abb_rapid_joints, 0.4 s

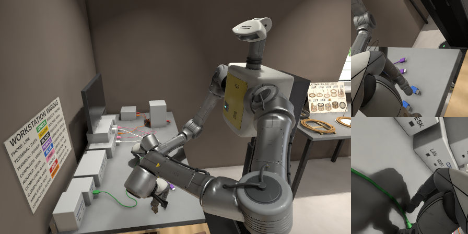R joints 20 10 -39 85 -24 -101 56, 573 -214 16, -22 -41 -89, 88 -47 0, 17, tips 15 28 134, 16 74 136, 7 47 80, -11 44 72. L joints 46 69 -59 113 111 -68 -85, 486 270 142, 8 -5 -100, 57 82 0, 19, tips 15 -26 134, 16 -75 135, 7 -47 80, -11 -43 71. Torso joints 789. Base. Camera 506 828 776, -12 -90 -42, -99 13 1
T_ROB_R: MoveAbsJ [20.5,9.9,-38.9,84.9,-24.3,-101.5,55.9], vmax, fine, tool0;
T_ROB_R: g_MoveTo 16.7;
T_ROB_R: Set_thumb [14.8,27.6,134.4];
T_ROB_R: Set_index [16.5,74.3,135.7];
T_ROB_R: Set_middle [7.0,46.6,80.2];
T_ROB_R: Set_ring [-11.0,43.6,71.6];
T_ROB_L: MoveAbsJ [45.9,69.3,-58.9,113.0,111.3,-67.9,-84.8], vmax, fine, tool0;
T_ROB_L: g_MoveTo 19.1;
T_ROB_L: Set_thumb [14.5,-26.1,134.1];
T_ROB_L: Set_index [16.5,-75.5,135.3];
T_ROB_L: Set_middle [7.1,-47.2,80.1];
T_ROB_L: Set_ring [-10.7,-43.2,71.1];
Set_torso [788.7];
Set_base [0.0,0.0,0.0];

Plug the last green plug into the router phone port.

T_ROB_R: MoveAbsJ [18.4,12.3,-39.3,88.3,-23.7,-102.1,55.7], vmax, fine, tool0;
T_ROB_R: g_MoveTo 16.8;
T_ROB_R: Set_thumb [15.3,27.2,134.5];
T_ROB_R: Set_index [16.5,74.2,135.7];
T_ROB_R: Set_middle [7.0,46.6,80.3];
T_ROB_R: Set_ring [-11.0,43.6,72.1];
T_ROB_L: MoveAbsJ [46.0,69.3,-58.9,112.9,111.4,-68.0,-84.8], vmax, fine, tool0;
T_ROB_L: g_MoveTo 18.6;
T_ROB_L: Set_thumb [14.6,-26.1,134.1];
T_ROB_L: Set_index [16.4,-75.0,135.2];
T_ROB_L: Set_middle [6.3,-46.7,79.4];
T_ROB_L: Set_ring [-10.8,-43.4,70.7];
